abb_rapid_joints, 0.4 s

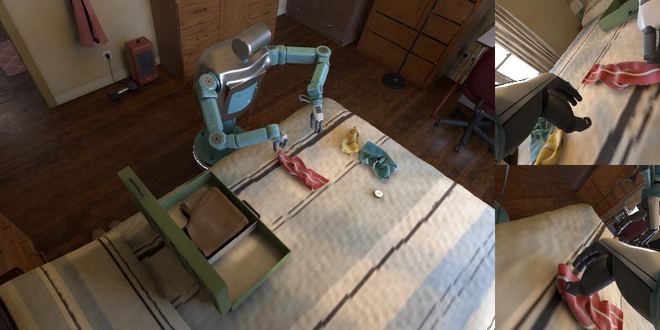R joints 76 25 -54 94 81 -81 -43, 549 -49 92, 7 -2 -100, -13 99 -3, 36, tips 15 21 124, 21 72 125, 4 72 125. L joints 116 54 -101 116 57 -49 51, 607 168 156, 13 -6 -99, -90 42 -14, 39, tips 15 -20 124, 21 -74 125, 4 -74 125. Torso joints 113. Base. Camera 1235 -1018 1409, -42 45 -79, 66 75 7
T_ROB_R: MoveAbsJ [75.8,24.9,-53.6,93.5,80.7,-81.1,-43.2], vmax, fine, tool0;
T_ROB_R: g_MoveTo 35.6;
T_ROB_R: Set_thumb [15.4,21.3,124.5];
T_ROB_R: Set_index [21.2,71.6,125.3];
T_ROB_R: Set_middle [4.0,72.1,125.4];
T_ROB_L: MoveAbsJ [115.5,53.5,-101.1,115.6,57.2,-49.4,50.9], vmax, fine, tool0;
T_ROB_L: g_MoveTo 38.9;
T_ROB_L: Set_thumb [15.3,-20.0,124.1];
T_ROB_L: Set_index [21.0,-73.9,125.3];
T_ROB_L: Set_middle [4.1,-74.1,125.1];
Set_torso [112.8];
Set_base [0.0,0.0,0.0];

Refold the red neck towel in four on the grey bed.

T_ROB_R: MoveAbsJ [77.0,19.2,-56.6,86.9,80.1,-81.8,-49.5], vmax, fine, tool0;
T_ROB_R: g_MoveTo 35.3;
T_ROB_R: Set_thumb [15.4,21.4,124.5];
T_ROB_R: Set_index [21.2,71.5,125.7];
T_ROB_R: Set_middle [4.0,72.4,125.4];
T_ROB_L: Set_thumb [15.4,-19.7,124.1];
T_ROB_L: Set_middle [4.1,-74.8,125.3];
Set_base [-0.1,0.0,0.0];
